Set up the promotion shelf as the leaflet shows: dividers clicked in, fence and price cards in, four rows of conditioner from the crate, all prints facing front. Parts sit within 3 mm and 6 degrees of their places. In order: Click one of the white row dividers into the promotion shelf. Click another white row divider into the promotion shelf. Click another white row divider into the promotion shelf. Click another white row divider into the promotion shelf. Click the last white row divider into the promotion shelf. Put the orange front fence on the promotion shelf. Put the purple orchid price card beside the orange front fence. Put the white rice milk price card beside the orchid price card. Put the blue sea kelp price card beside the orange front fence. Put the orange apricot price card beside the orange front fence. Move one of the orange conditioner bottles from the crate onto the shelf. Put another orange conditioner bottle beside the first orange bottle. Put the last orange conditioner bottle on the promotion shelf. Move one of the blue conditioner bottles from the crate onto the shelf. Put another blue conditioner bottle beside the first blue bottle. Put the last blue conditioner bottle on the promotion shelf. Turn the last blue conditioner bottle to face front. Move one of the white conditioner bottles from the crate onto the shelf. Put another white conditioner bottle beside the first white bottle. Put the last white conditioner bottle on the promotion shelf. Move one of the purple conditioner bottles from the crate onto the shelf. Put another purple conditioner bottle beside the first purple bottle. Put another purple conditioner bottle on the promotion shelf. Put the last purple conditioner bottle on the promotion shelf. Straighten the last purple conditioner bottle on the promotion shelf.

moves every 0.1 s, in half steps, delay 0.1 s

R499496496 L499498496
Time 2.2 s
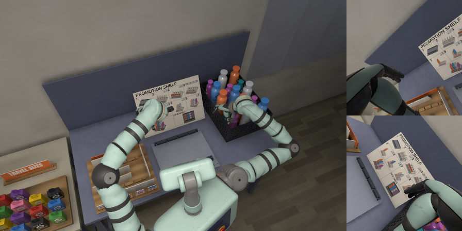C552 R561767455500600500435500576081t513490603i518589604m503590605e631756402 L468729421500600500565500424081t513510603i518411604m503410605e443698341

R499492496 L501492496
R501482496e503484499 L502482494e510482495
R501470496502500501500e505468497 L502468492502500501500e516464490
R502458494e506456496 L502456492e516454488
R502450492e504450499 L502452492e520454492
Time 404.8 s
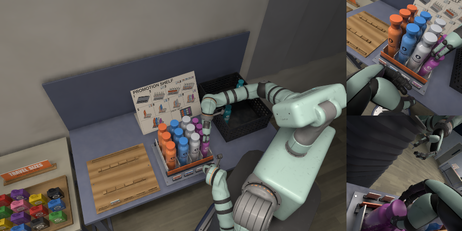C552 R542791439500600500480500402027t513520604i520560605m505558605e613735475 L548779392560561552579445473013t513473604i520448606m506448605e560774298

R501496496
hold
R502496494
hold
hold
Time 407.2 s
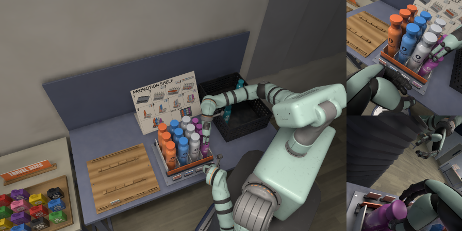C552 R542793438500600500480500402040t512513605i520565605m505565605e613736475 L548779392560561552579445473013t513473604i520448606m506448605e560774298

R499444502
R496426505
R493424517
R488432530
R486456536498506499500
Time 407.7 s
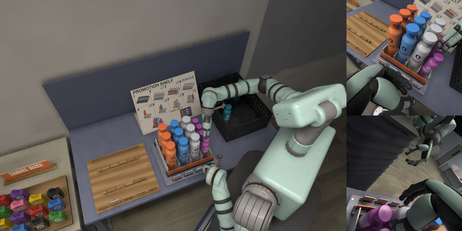C552 R541778441500600500480500402039t512514605i520565605m505565605e613728478 L548779392560561552579445473013t513473604i520448606m506448605e560774298

R486482536500516500500
R489496526500532500500
R493500517500544500500
R498500508500550500500
R502498501502548501500
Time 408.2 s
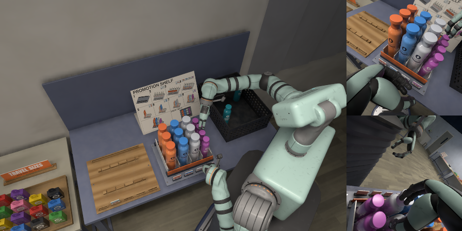C552 R537773449501600500458500409039t512514605i520565605m505565605e616726480 L548779392560561552579445473013t513473604i520448606m506448605e560774298

R501496496501536503500
R501496496499522502500
R501498498500510500500
hold
hold
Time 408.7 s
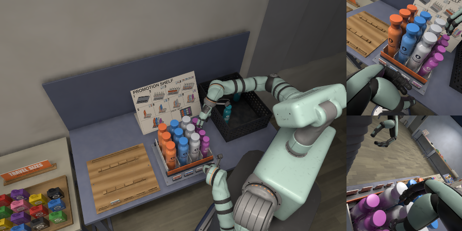C552 R537773449500600500433500425039t512514605i520565605m505565605e622729479 L548779392560561552579445473013t513473604i520448606m506448605e560774298

hold
R502494492500496500500
R507492485500492500500
R510492476500484500500
R515492467500478500500
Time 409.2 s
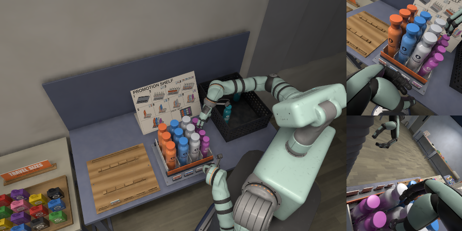C552 R538773449500600500435500424039t512514605i520565605m505565605e622729479 L548779392560561552579445473013t513473604i520448606m506448605e560774298

R517496461500476500500
R516500463500476500500
R511502472500482500500
R507500483500488500500
hold
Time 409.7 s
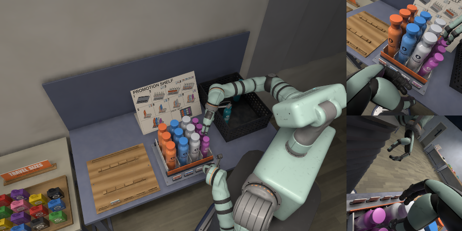C552 R542773440500600500453500412039t512514605i520565605m505565605e620728479 L548779392560561552579445473013t513473604i520448606m506448605e560774298

R501498496
hold
hold
R501504498
R501514498
R501526498
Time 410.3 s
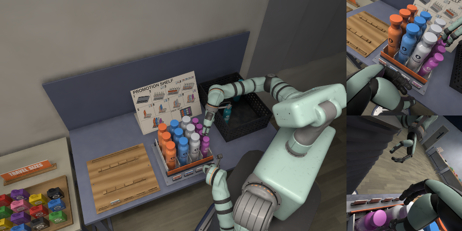C552 R542774439500600500455500411039t512514605i520565605m505565605e620729479 L548779392560561552579445473013t513473604i520448606m506448605e560774298

R501538498
R501546498
R501550498
R501548496
R501542498
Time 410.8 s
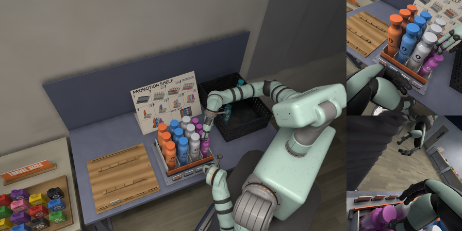C552 R542784439500600500455500411039t512514605i520565605m505565605e620734477 L548779392560561552579445473013t513473604i520448606m506448605e560774298

R501528498
R501514498
hold
hold
hold
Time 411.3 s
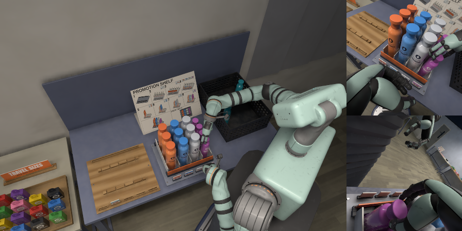C552 R542793439500600500455500411039t512514605i520565605m505565605e620737475 L548779392560561552579445473013t513473604i520448606m506448605e560774298

Rt500505500i500495500m500495500
hold
Rt500505500i500495500m500495500
Rt500504500m500495500
Rt500499500i499500500m500495500
Rt501505499i500497499m500498499
Rt501515497i499493499m500495498
Rt502520495i499491498m500494497
R501494498t501518495
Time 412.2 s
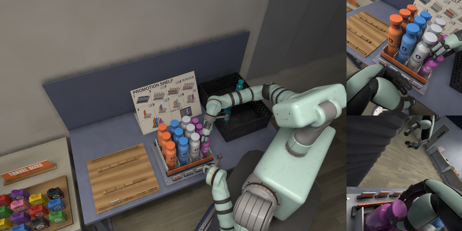C552 R542793439500600500455500411029t513519605i520560605m505560605e620737475 L548779392560561552579445473013t513473604i520448606m506448605e560774298

R501488498t501518495i499490498m500491497
R501486496
R502488494t502519495i499489497
R502490494m499490497
R500492494t502522494i498488497m499489497
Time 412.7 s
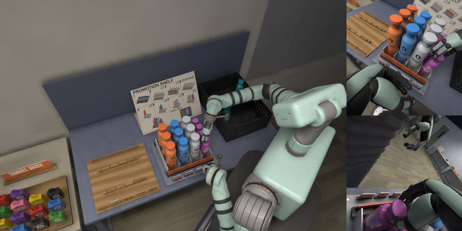C552 R542791438500600500455500411027t512520604i521560605m506559605e620737475 L548779392560561552579445473013t513473604i520448606m506448605e560774298

R500494494t503524492i498487497m499489496
R502496494
R501500496
R501504496
R501504496
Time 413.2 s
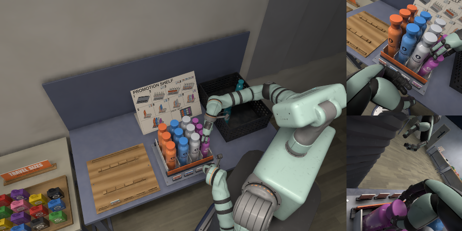C552 R542791438500600500455500411026t513520604i520560605m505558605e620737475 L548779392560561552579445473013t513473604i520448606m506448605e560774298

R501504498
R503502499
R503500499
hold
hold
Rt501512497i499493498m500495498
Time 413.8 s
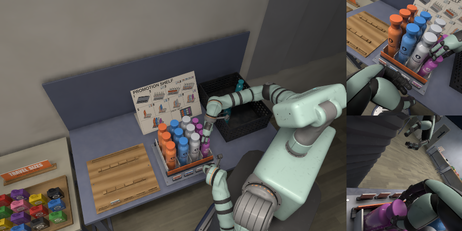C552 R542793438500600500455500411027t513519604i520560605m505558605e620738474 L548779392560561552579445473013t513473604i520448606m506448605e560774298

R501500498t500500501i500499500m500499500
Rt500499500i500501500m500501500
R501500498t500499500i500502500m500502500
Rt500499499i500503500m500503500
Rt500498499i500503500m500503500
Rt500496500i500504500m500505500
Rt500497500i500502500m500503500
Rm501502500
